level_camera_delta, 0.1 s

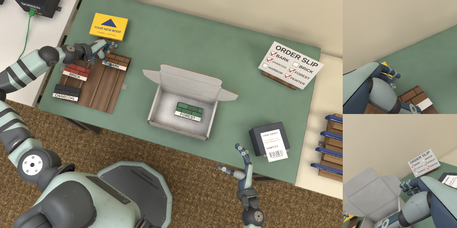R 183 977 85, -73 12 67, 68 8 73, 81, tips 13 -10 103, 18 89 104, 3 90 105, -11 90 102. L -254 1096 512, 51 84 -16, -30 1 -95, 47, tips 13 1 104, 13 -80 105, 5 -37 62, -8 -34 55. Base. Camera 1190, -1 97 23, 100 1 0

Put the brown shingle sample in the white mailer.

R500500500500500500500 L496502508500500500499t500500500i501500500m500500499r500500500 B500500500
